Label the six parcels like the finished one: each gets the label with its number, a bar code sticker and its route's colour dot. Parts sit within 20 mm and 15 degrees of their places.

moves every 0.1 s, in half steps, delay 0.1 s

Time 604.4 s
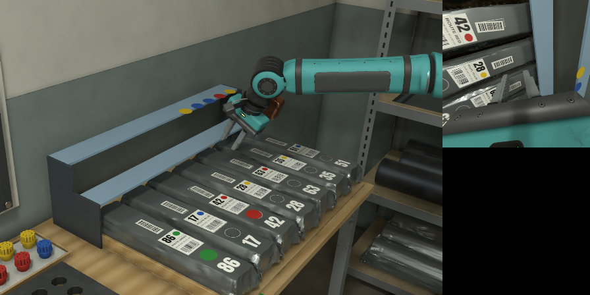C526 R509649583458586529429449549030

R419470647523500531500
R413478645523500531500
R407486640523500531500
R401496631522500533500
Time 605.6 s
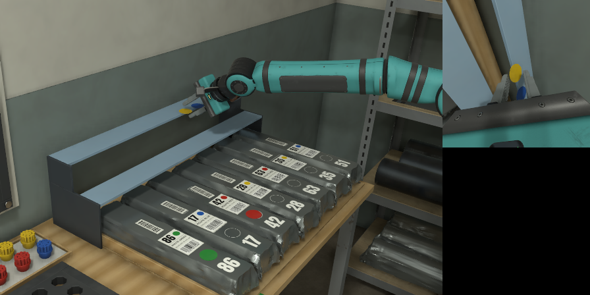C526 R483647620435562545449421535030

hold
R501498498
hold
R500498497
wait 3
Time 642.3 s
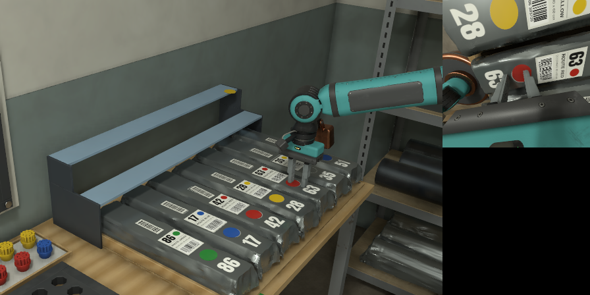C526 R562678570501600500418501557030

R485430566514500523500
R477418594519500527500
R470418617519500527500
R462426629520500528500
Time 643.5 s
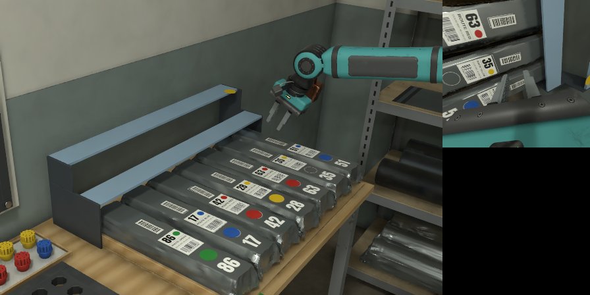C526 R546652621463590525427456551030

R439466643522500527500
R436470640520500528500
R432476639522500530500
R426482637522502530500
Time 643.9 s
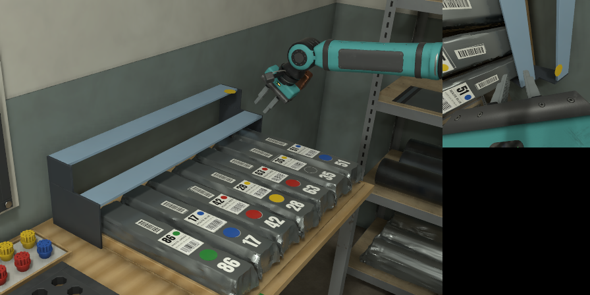C526 R535647645450580534435439545030

R417490632522502530500
R412498625520502528500
R419506602517500526500
R433508574516500522500
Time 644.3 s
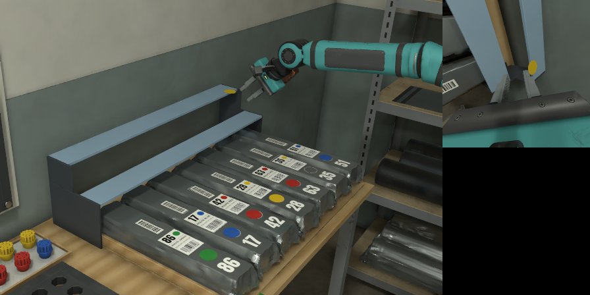C526 R523646664440568542444427539030

R456506544511500515500
hold
hold
R497498500
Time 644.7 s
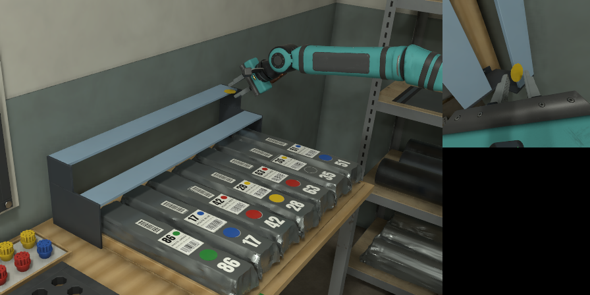C526 R517647670436562545449422536030

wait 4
R501496496
hold
hold
R500482497
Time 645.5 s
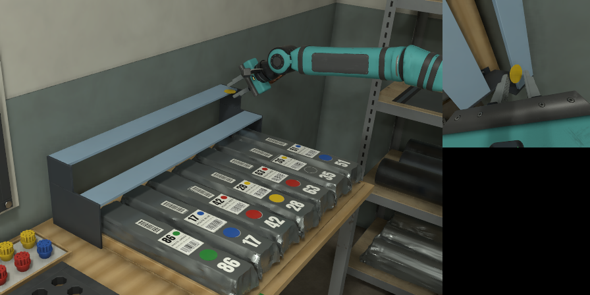C526 R517647670436562545449422535030

R500470497502500501470
R500468497
hold
hold
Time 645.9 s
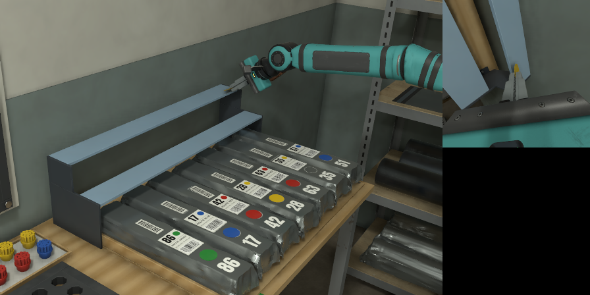C526 R517644669435562545449421535000

R498494499
R504482495
R513472488
R537474463497500497500
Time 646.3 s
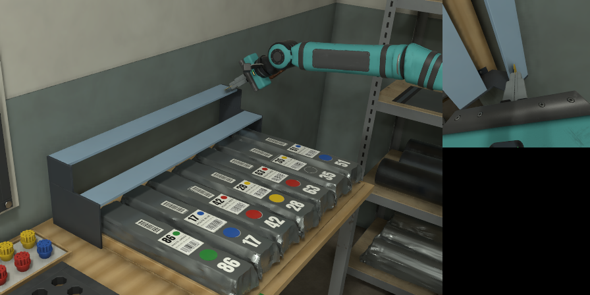C526 R517642669435562545449421535000

R562484435495500493500
R584500406492500491500
R596510387492500488500
R599520377492500488500
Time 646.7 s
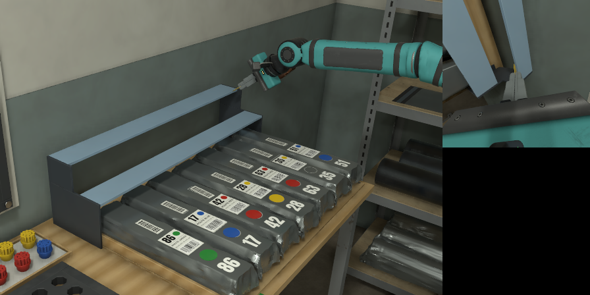C526 R529642656438566543446425538000

R599528374491500486500
R597534370491500486500
R596536372491500486500
R595538370491500486500
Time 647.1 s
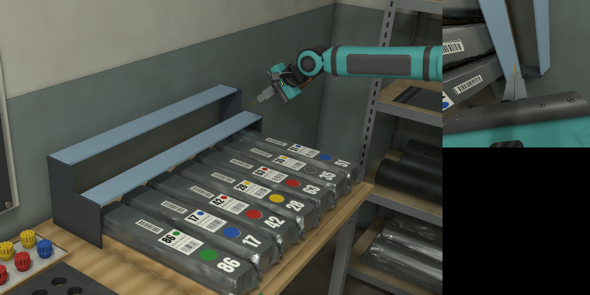C526 R542646639442571540442429541000

R595542370491498486500
R593544372491498486500
R592548370491498486500
R590552372491500486500
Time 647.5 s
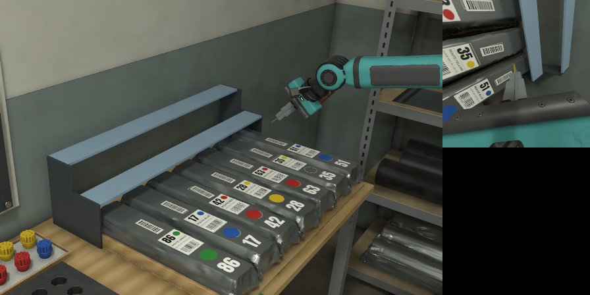C526 R556653620447576537438435543000

R589556373492500488500
R587562376492500488500
R583568384492500488500
R566568406492500488500
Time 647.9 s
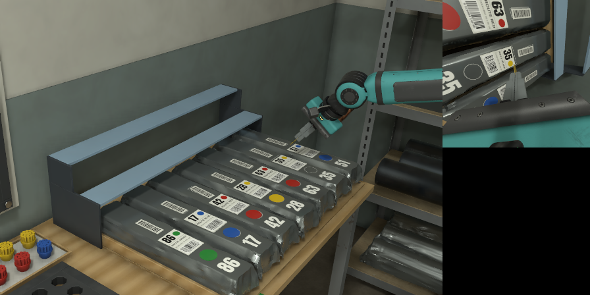C526 R570664599452581534434441546000

R548564433492500491500
R529546461494498492500
R514526481
hold
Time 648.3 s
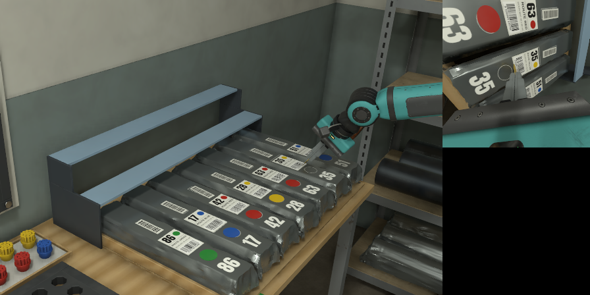C526 R574671593455584531431445548000

hold
R501498498500500500500
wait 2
R503498500500500500520
hold
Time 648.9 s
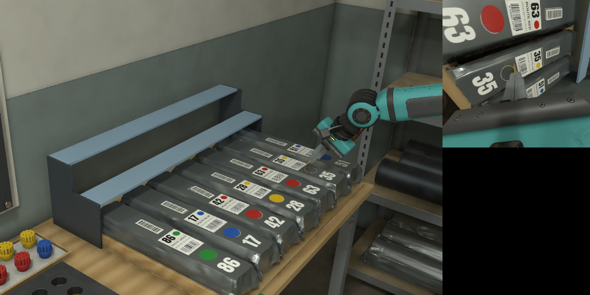C526 R574671593455584531431446548007

hold
hold
R501498498498500499500
R501504498492500488500
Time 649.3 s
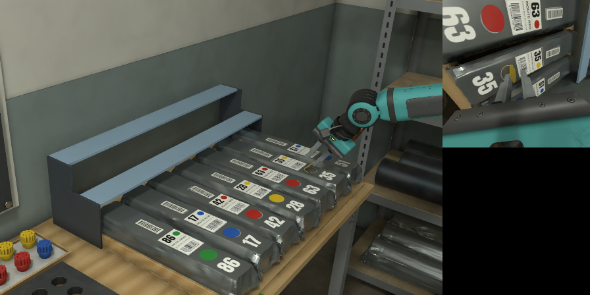C526 R575671593455584531431446548020

R501510498483500474500
R505516497473500464500
R510520495470500458500
R512520492467500455500
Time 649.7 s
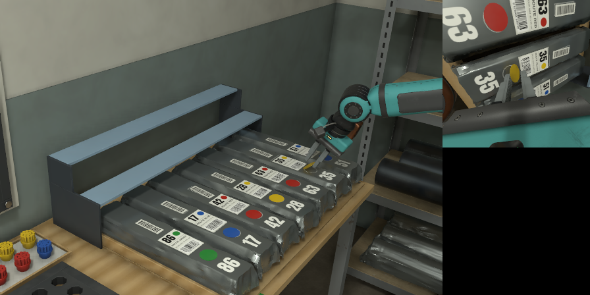C526 R575673592469593522424462553020

R514520491469500454500
R512520492469500454500
R511514491472500457500
R508508494478500467500
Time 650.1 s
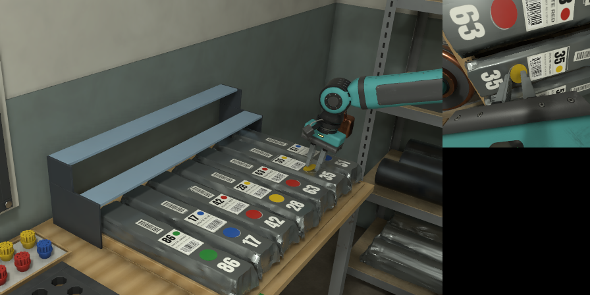C526 R577677591494600504418493557020

R505502497486500480510
R504502498
R501500498497500497500
R501498498
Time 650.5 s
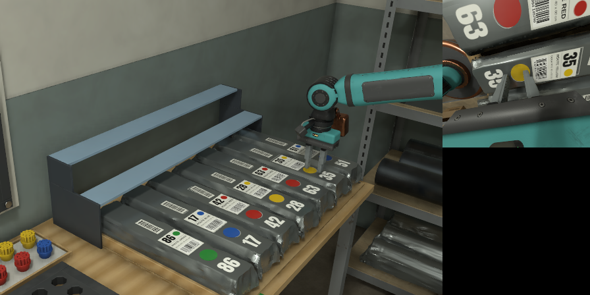C526 R577677591500600500418500557030

R501498498
R504504498498500499500
R505510497
hold
R504506498498500499500
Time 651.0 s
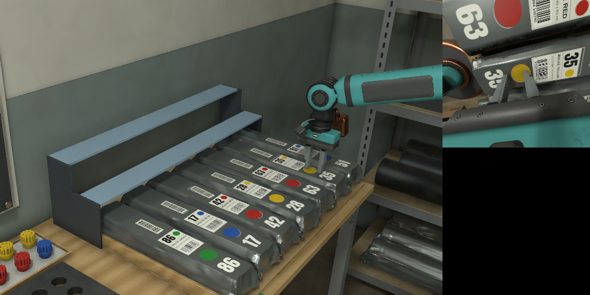C526 R577678591500600499418501557030

hold
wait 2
R504478498
R505448497
R508410494
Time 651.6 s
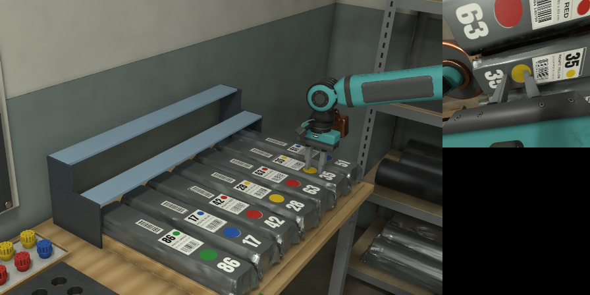C526 R578677591501600499418501557030

R514380491501500498540
R520366486501500498540
R526362483500500500540
R531362479500500500521
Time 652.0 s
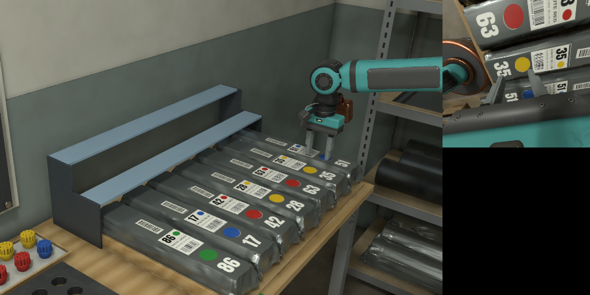C526 R580658589501600499418502557078

R534366476
R534386476
R528412480
R520444486
